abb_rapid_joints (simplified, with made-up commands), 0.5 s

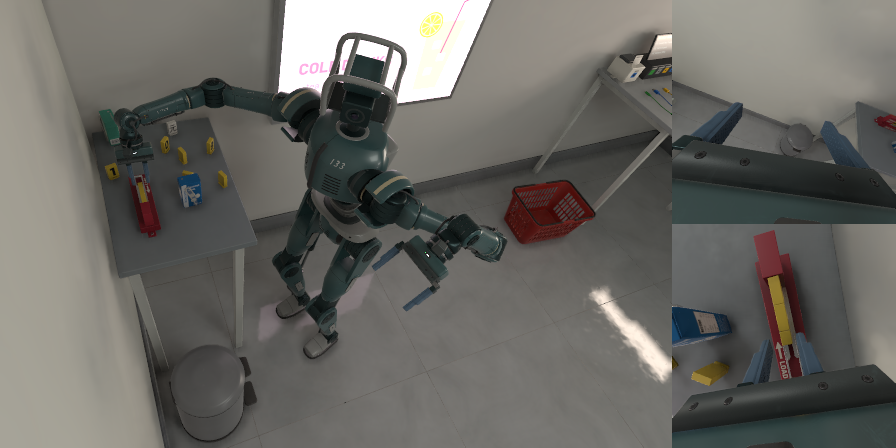R joints 77 56 -76 62 -78 82 -73, 553 -399 97, 9 34 -94, 97 -23 1, 34. L joints 100 127 -50 126 -65 74 4, 269 464 411, 84 -6 -55, -5 -100 3, 110. Torso joints 477. Base. Camera 826 733 1298, -48 -42 -77, -79 59 17
T_ROB_R: MoveAbsJ [76.6,56.5,-75.6,62.4,-78.3,82.5,-73.2], v10, fine, tool0;
T_ROB_R: g_MoveTo 33.7;
T_ROB_L: MoveAbsJ [99.6,127.2,-49.6,125.7,-64.8,74.3,4.1], v10, fine, tool0;
T_ROB_L: g_MoveTo 110.0;
Set_torso [477.0];
Set_base [0.0,0.0,0.0];

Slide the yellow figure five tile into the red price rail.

T_ROB_R: MoveAbsJ [73.2,74.6,-74.4,94.0,-77.0,82.1,-68.0], v300, fine, tool0;
T_ROB_L: MoveAbsJ [99.6,127.2,-49.7,125.7,-64.8,74.4,4.0], v10, fine, tool0;
Set_base [0.1,-0.2,0.0];
